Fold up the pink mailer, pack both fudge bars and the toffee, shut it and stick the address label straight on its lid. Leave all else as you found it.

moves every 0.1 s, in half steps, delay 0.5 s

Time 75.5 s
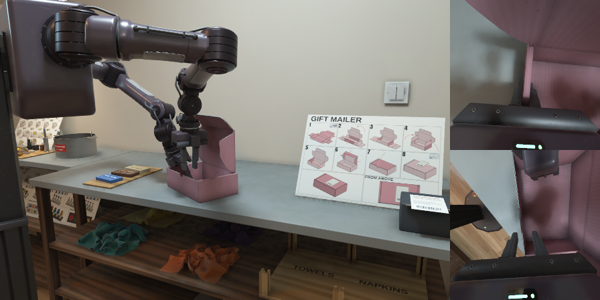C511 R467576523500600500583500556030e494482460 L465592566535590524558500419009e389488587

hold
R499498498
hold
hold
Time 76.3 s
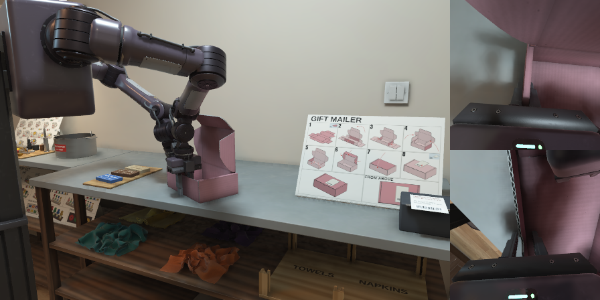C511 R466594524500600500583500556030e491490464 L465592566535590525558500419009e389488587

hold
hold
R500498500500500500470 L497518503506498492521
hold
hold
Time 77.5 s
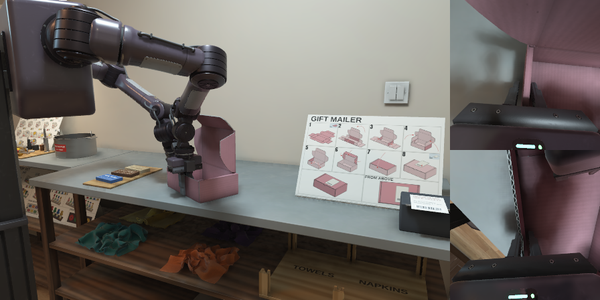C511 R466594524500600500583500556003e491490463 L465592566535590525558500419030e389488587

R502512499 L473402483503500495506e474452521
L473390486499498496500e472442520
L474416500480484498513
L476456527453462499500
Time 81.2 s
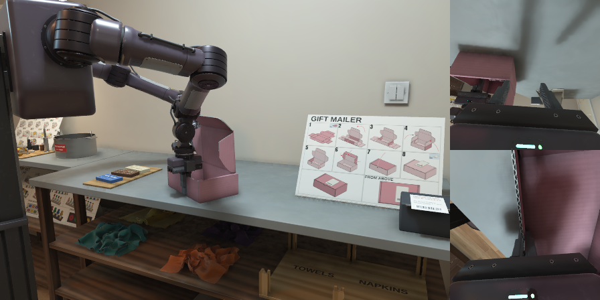C511 R467594524500600500583500556003e492490463 L481571585540571441583500556064e391487586

L506446447482502491500
L517460458484500490478
L523480465484500490500
L524494473484500490477
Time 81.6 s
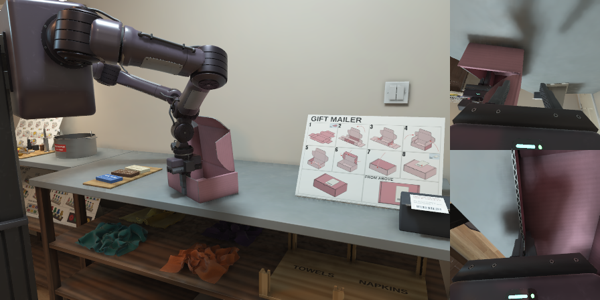C511 R467594524501600501583499556003e492490463 L477561575544563436583500556064e379486592

L522500480488500492500
L517502483491500495490
L513500487493500495486
L508500491496500498489
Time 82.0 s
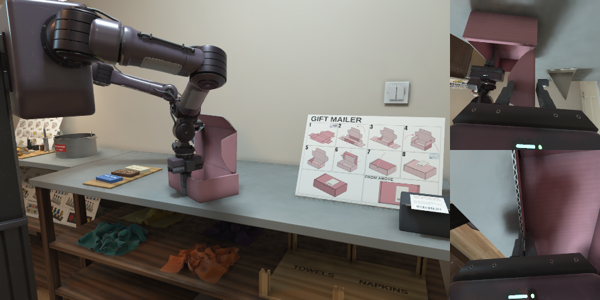C511 R467594524500600500583500555003e492490463 L480554567548551429583500556036e376488592

L502500493497500500500
L501500492500500500521
L499500493500500500500
hold
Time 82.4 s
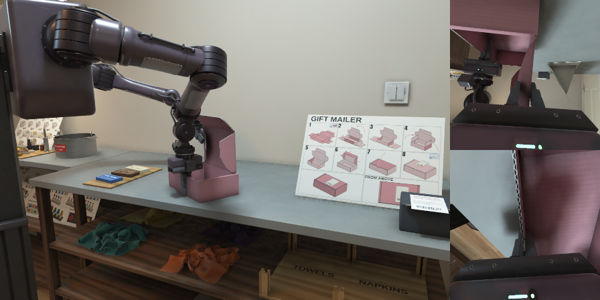C511 R467594524500600500583500555003e492490463 L483554565550545426583500556009e378492591

hold
hold
L502500499
L497498503500500500505
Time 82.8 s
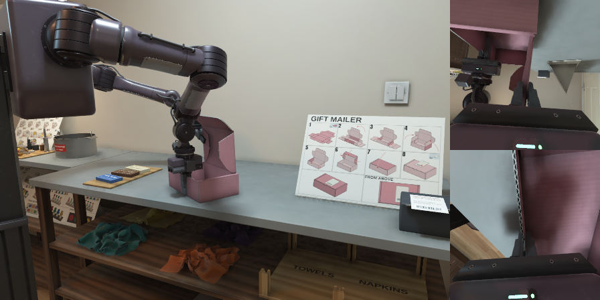C511 R467594524500600500583500555003e492490463 L483554564550544425583500555020e378492591

L476482525
R496512495499498498532 L455466549
L446460560
L441464561505500503526
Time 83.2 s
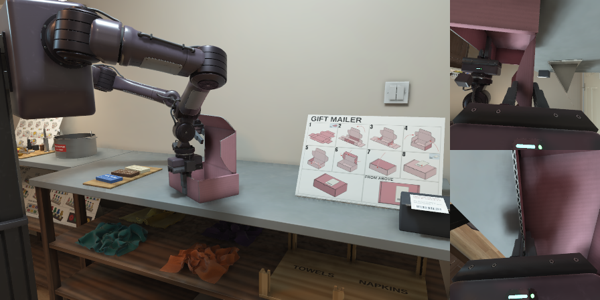C511 R467594524500600500583500555003e492490463 L484554564550544425583500556030e378492590

R496512495498498501500 L430486562529500520500
L415510564556500540516e479412512
L407522563566500547500e485412507
R501494494 L403526561565496548504
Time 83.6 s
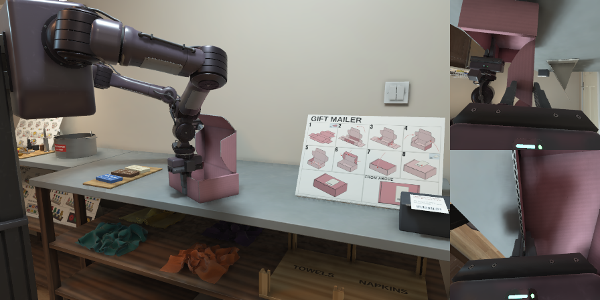C511 R467594524500600501583499555003e492490463 L476549573550544425583500556035e371488593

R503454495 L397538550555490545500
R505408496500500500492e514448491 L393548540546486540504
R506392492e516436485 L388552534543482540500
R513400484501500502485e517428473 L387552532540480540504
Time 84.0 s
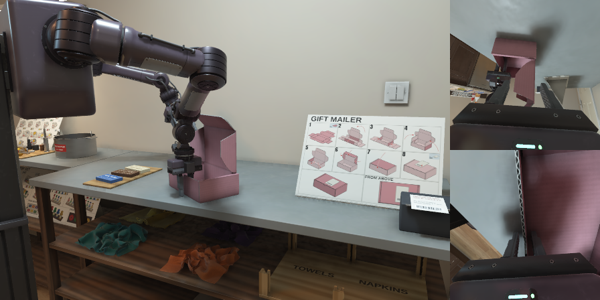C511 R466595524500600500583500556035e491491464 L458549588536577447583500556065e364472596

R533432465513498510500e528446420 L390552530540480540500e503502500
R556464449528498519485e533480360 L393550530542482538500e513504500
R571482435535498523500e521502329 L396546528542482538500e526508500
R577486430535498523496e499508331 L402542525537482537500e531514500
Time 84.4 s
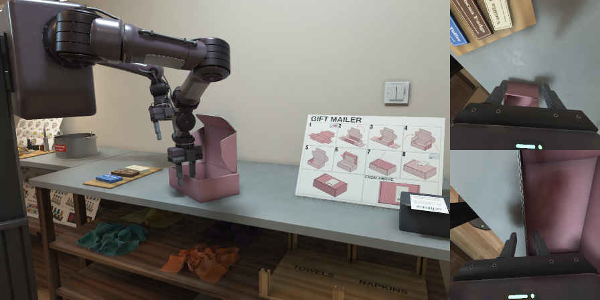C511 R468579524500600500583500556035e494482461 L435559598511598482575504566073e357466596

R577490430536496522500e481512350 L436526516523490522500e527510499
R574490439536496522495e472510376 L475508507509496508500e516506500
R581498463537496524500 L496500501e510502500
R589508489539496522500
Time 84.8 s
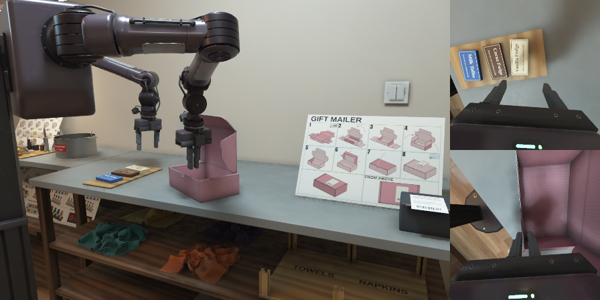C511 R481568512486597520582500557005e500475433 L408572606479597514562502578077e358467596

R598516506540496521500
R595516516538494521500
R556508511523496512500
hold
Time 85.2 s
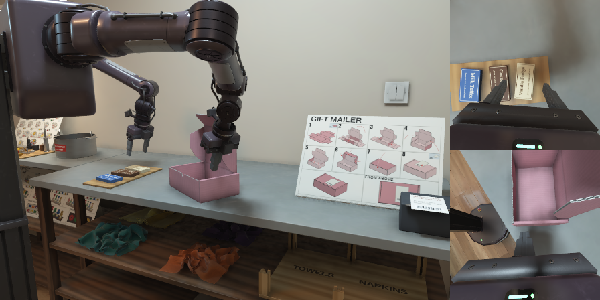C511 R499567501469583546581498559000e495477406 L402574608473594521559500580077e360468596

R496496498
hold
hold
hold
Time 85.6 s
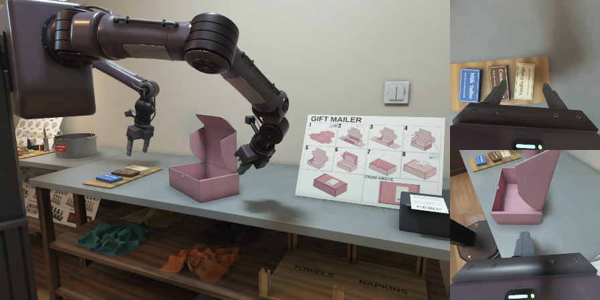C511 R515570504458567561579494561000e496483411 L403574608472594520559500580077e361468596

R498500501 L501502502
R497500503 L500502503
hold
hold
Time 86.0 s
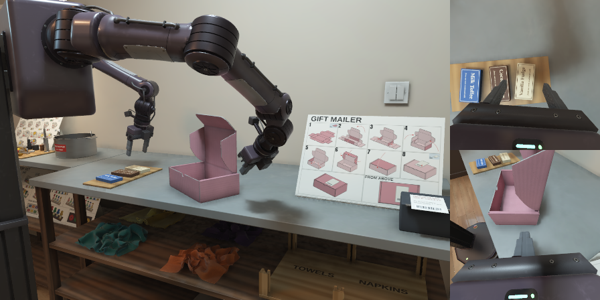C511 R515569503459567561579494561000e496483410 L403574608472594520559500580077e360468596

hold
L499498498
L498516501500500500493
L498552504
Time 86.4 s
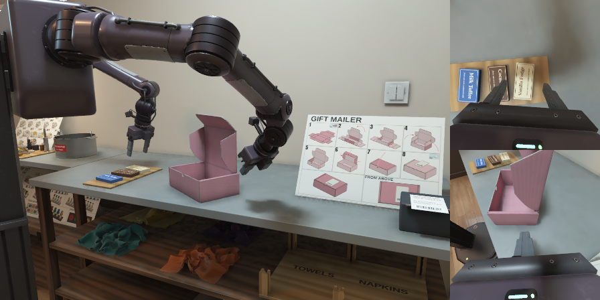C511 R515570504459567561579494561000e496483411 L403574608472594520560500580077e361468596

L497568505
L495556504
L497538500
L496532498
